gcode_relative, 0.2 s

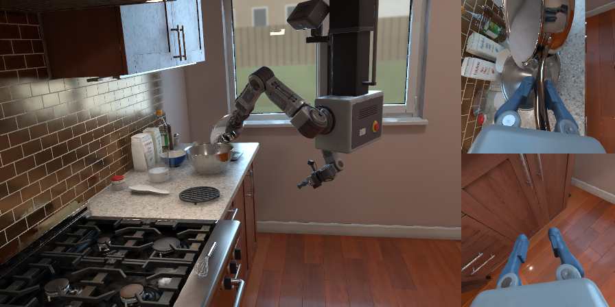R 329 -142 824, 84 2 -54, 3 -100 1, 32. L 565 137 1135, 73 -30 -61, -68 -31 -67, 12. Base. Camera -771 1484 1548, 68 -68 -27, -72 -69 -6

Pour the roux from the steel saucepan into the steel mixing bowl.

T2 G91 G1 X1.0 Y3.5 Z-3.9 A-5.2 B1.3 C-0.6 S0.4
